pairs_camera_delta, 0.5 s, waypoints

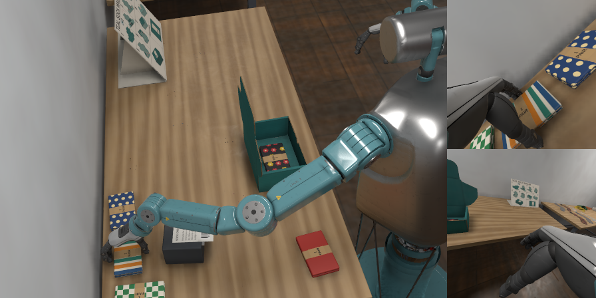R 507 -321 1896, -19 89 41, -79 -39 47, 91, tips 15 -6 125, 21 100 126, 4 100 126. L -277 301 1602, 7 70 71, 99 -14 5, 90, tips 15 6 124, 21 -99 125, 4 -100 125. Base. Camera 2119, -7 -70 -71

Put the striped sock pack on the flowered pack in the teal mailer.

R: position x=+0 y=+0 z=+0 grip=-1 thumb thumb_x=+0 thumb_y=+0 thumb_z=+0 index index_x=+0 index_y=+1 index_z=+0 middle middle_x=+0 middle_y=+0 middle_z=+0 | L: position x=+0 y=+0 z=+0 rotation rx=+0.0 ry=+0.0 rz=-0.1 grip=-28 thumb thumb_x=+0 thumb_y=-10 thumb_z=+0 index index_x=+0 index_y=+9 index_z=+1 middle middle_x=+0 middle_y=+6 middle_z=+0 | base forward=+0 left=+0 turn_left=+0.0
